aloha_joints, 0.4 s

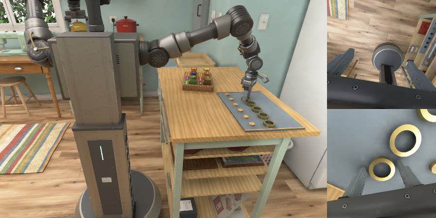R joints 14 117 -69 87 -37 28 31, 161 -785 864, 0 0 -100, -77 64 0, 64. L joints 145 15 -133 82 -77 54 142, 536 235 1181, 0 0 -100, 0 -100 0, 110. Torso joints 662. Base. Camera -893 -234 1390, 87 -5 -49, -6 -100 1
[2.532, 0.270, -2.326, 1.440, -1.348, 0.951, 2.481, 1.00, 0.236, 2.035, -1.207, 1.513, -0.646, 0.495, 0.544, 0.59, 0.662, 0.000, 0.000, 0.000]

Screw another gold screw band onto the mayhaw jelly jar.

[2.531, 0.270, -2.327, 1.439, -1.348, 0.951, 2.481, 1.00, 0.237, 2.031, -1.209, 1.513, -0.645, 0.492, 0.544, 0.34, 0.662, 0.000, 0.000, 0.000]
